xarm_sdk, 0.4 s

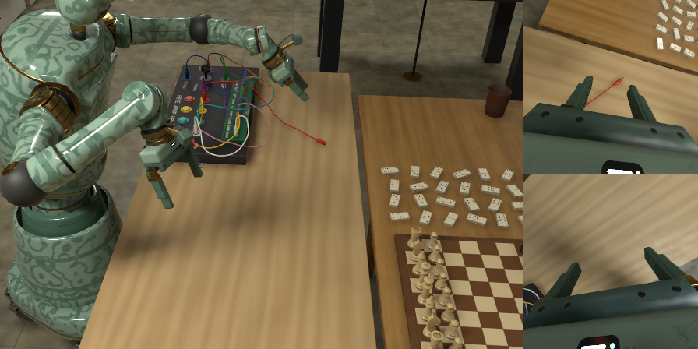R 489 -444 993, 32 -13 -94, -38 -92 -1, 110. L 752 124 918, 66 2 -75, 4 -100 1, 60. Base. Camera 716 -1503 1840, -4 80 -60, 100 6 1
right.set_servo_cartesian([488.7, -444.1, 992.6, -179.5, -20.2, -22.7])
right.set_gripper_position(850)
left.set_servo_cartesian([751.7, 124.4, 918.4, 179.6, -41.0, 2.4])
left.set_gripper_position(467)
base.move(0.0, 0.0, 0.0)

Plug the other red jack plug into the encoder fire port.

right.set_servo_cartesian([488.6, -443.8, 992.6, -179.5, -20.2, -22.7])
left.set_servo_cartesian([790.2, 99.8, 844.7, 179.4, -57.9, -17.1])
